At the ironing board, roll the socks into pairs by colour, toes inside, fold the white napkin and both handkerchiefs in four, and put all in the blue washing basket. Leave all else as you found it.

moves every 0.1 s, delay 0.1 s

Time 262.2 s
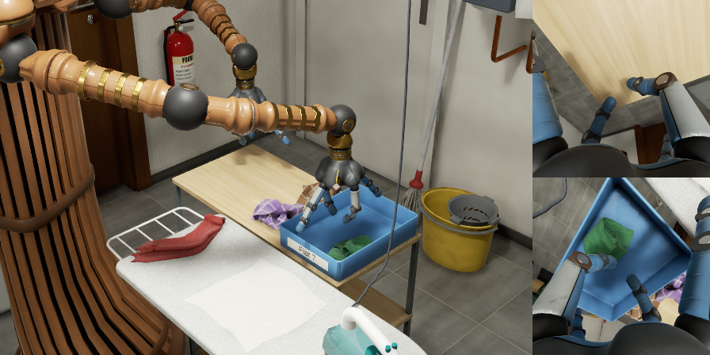C531 R538776672502600499447502585033t500475679i640500663m500527679r357500661e443677633 L477780790500600500450500414034t500527679i646500657m500473679r354500658e428688880

R460493502502517502500t500500499e490492468
R458495501501518502500t500498501r498500498e488495469
R455497499501518502500t500498501r497500497e485497468
R453498498501518501500e485496469
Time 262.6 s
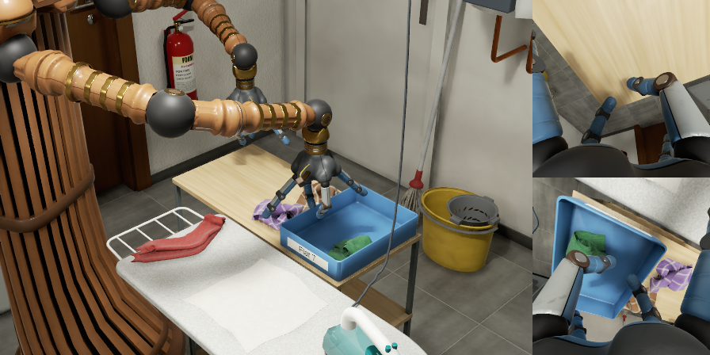C531 R520774673501600500472501596034t500474679i645500658m500527679r357500660e436673616 L477780790500600500450500414034t500527679i646500657m500473679r354500658e428687880

R453497496501518501500e483497470
R452497496501518502500r496500496e483499473
R451498496501518502500e482497473
R451500496500518501500
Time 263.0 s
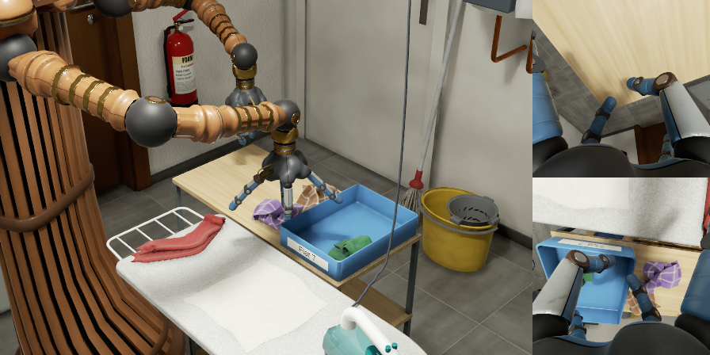C531 R500773672501600500500500600034t500473679i646500657m500527679r357500660e428671602 L476780790500600500450500414034t500527679i646500657m500473679r354500658e428687880

R452499495500518501500
R452499496501518501500
R452500496501518501500e482502481
R454500496500518502500e484501484
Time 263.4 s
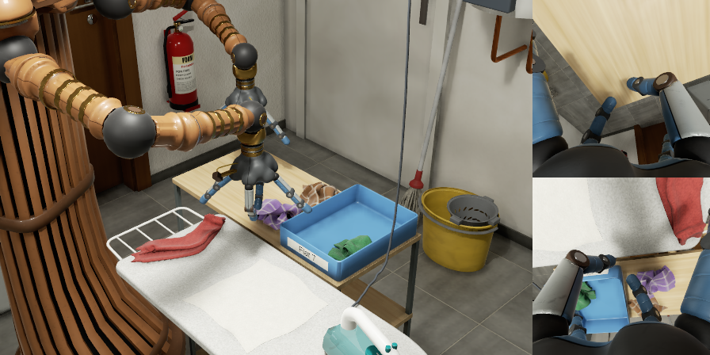C531 R479773670502600500528499596034t500473679i646500657m500527679r357500660e418671590 L476780790500600500450500414034t500527679i646500657m500473679r354500658e428687880

R456500497500518502500e484504485
R456502498501518501500e483505485
R456503498501517501500
R456504498501517502500
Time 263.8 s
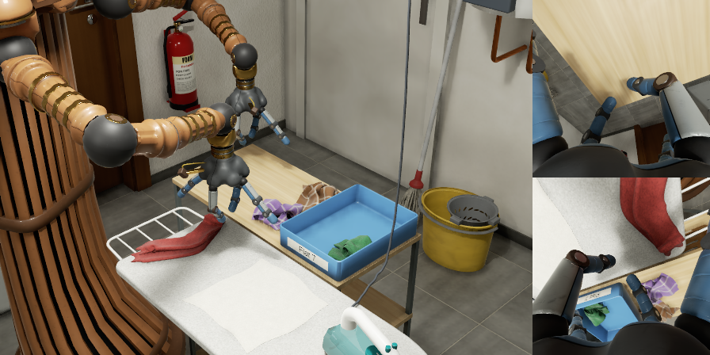C531 R460774670501600500553499585034t500473679i646500657m500527679r357500660e409672583 L477780790500600500450500414034t500527679i646500657m500473679r354500658e428688880

R457506498501518502500
R457508497500518501500
R457508497500517501500e479512487
R458509498501517501500
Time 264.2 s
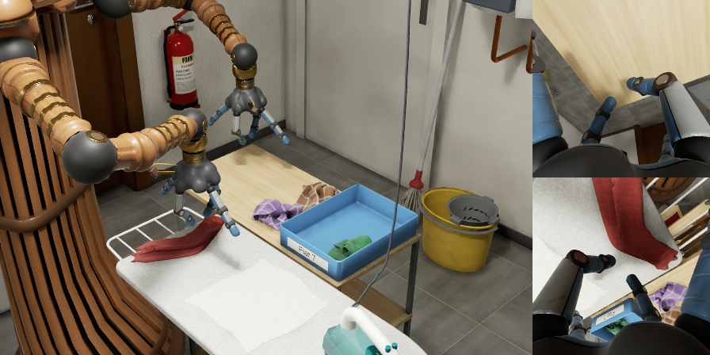C531 R441777669500600501575499567034t500473679i646500657m500527679r357500660e399678577 L477780790500600500450500414034t500527679i646500657m500473679r354500658e428687880

R458510498501518501500
R458511498500518501500
R458511498500517501500
R459512498501517501500e472519492
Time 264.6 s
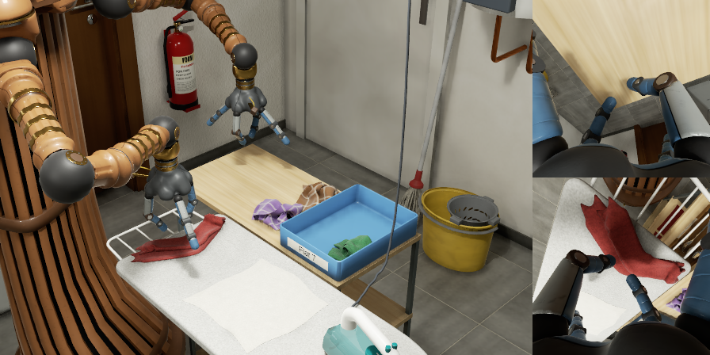C531 R423782669500600502590499544034t500473679i646500657m500527679r357500660e387688572 L477780790500600500450500414034t500527679i646500657m500473679r354500658e428687880

R463511498501516501500
R469509498500513501500
R477507499500509501500
R486504499500506501500
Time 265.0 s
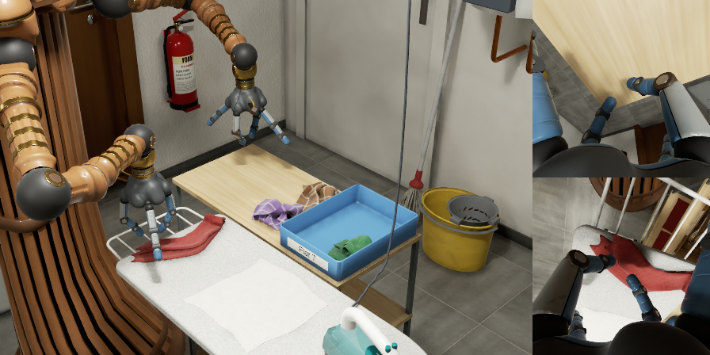C531 R409786668500600503597500524034t500473679i646500657m500527679r357500660e376695570 L476780790500600500450500414034t500527679i646500657m500473679r354500658e428687880

R493502500
hold
hold
hold
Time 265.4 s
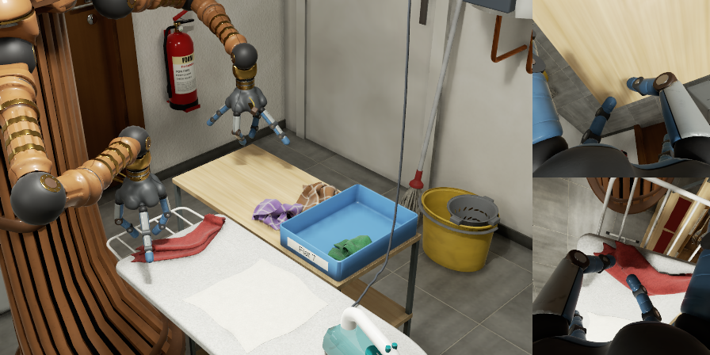C531 R408787668499600503598500522034t500473679i646500657m500527679r357500660e375696570 L477780790500600500450500414034t500527679i646500657m500473679r354500658e428687880

hold
R499500499
R500501499
hold
R499500499
hold
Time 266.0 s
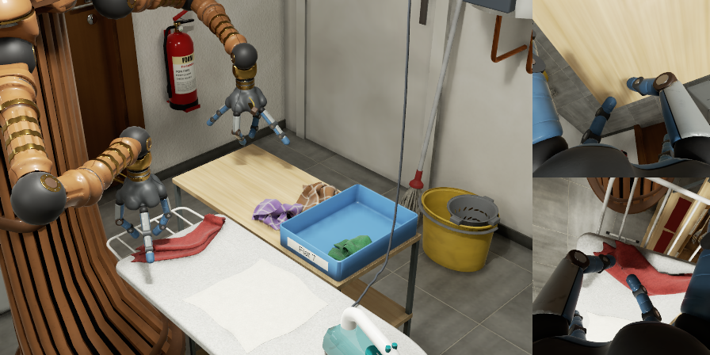C531 R408787668499600503598501522034t500473679i646500657m500527679r357500660e375696570 L477780790500600500450500414034t500527679i646500657m500473679r354500658e428687880

hold
R501503499
R503507499
R505513499
R505517498
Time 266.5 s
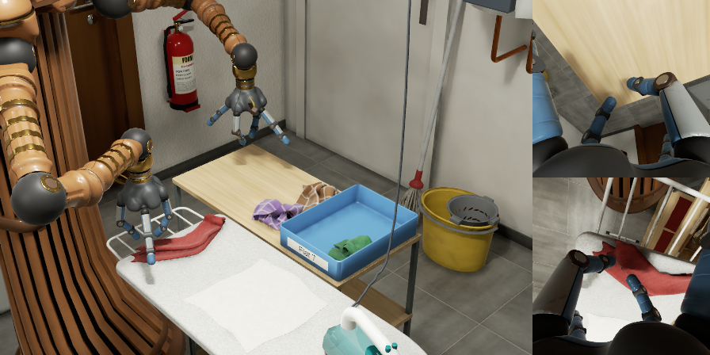C531 R409789668499600503598501522034t500473679i646500657m500527679r357500660e375697570 L476780790500600500450500414034t500527679i646500657m500473679r354500658e428687880

R503519498
R500518500
R499514500500500499500
R499510499
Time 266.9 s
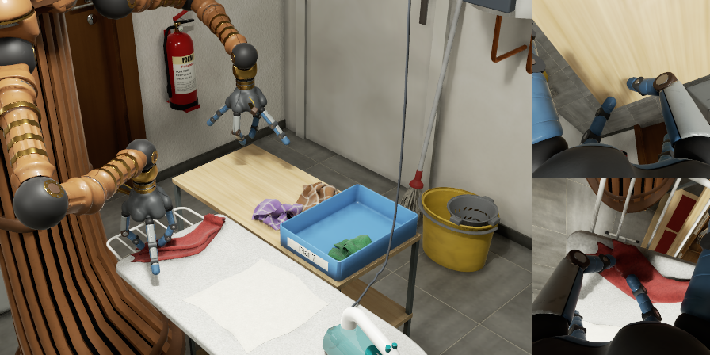C531 R411797668499600503598501522034t500473679i646500657m500527679r357500660e375701572 L477780790500600500450500414034t500527679i646500657m500473679r354500658e428687880

hold
hold
hold
hold
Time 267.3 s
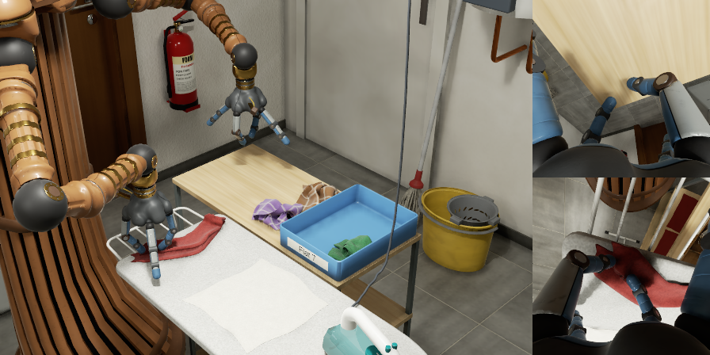C531 R411799667499600503598500522034t500473679i646500657m500527679r357500660e374702572 L477780790500600500450500414034t500527679i646500657m500473679r354500658e428687880

R498500500
Rt500505500m500495500r497500498
hold
Rt500505500m500495500
Rt500505500m500494500
Rt500505500m500494500
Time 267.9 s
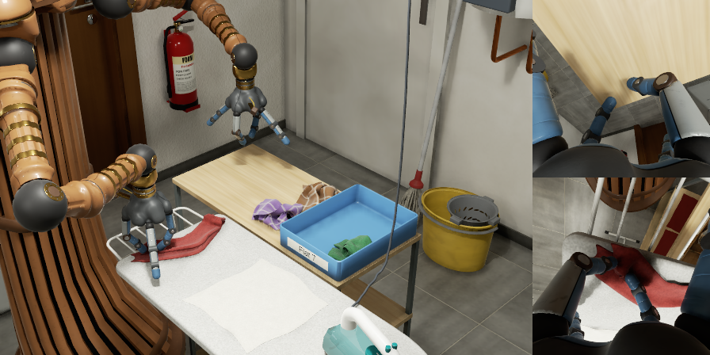C531 R411799667499600503598500522025t500478679i646500657m500522679r355500658e374702572 L477780790500600500450500414034t500527679i646500657m500473679r354500658e428687880

Rt500505500m500494500
Rt500506500m500493499
Rt500506500m500493499
Rt500506499m500493499
